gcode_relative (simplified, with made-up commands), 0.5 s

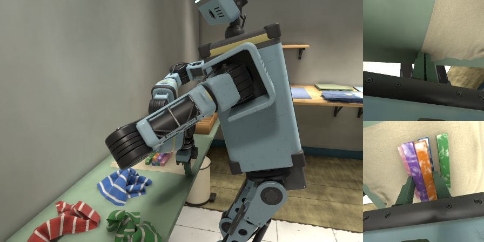R 366 -7 42, 0 1 -100, 100 -1 0, 37. L 214 100 21, 0 -21 -98, -1 -98 21, 1. Base. Camera -40 988 548, 28 -90 -32, -96 -28 -3

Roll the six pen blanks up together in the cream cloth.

T1 G91 G1 X-2.9 Y-0.1 Z0.9 A0.0 B0.0 C0.0 S0.2
T2 G91 G1 X0.0 Y0.0 Z0.0 A0.0 B0.0 C0.0 S0.1
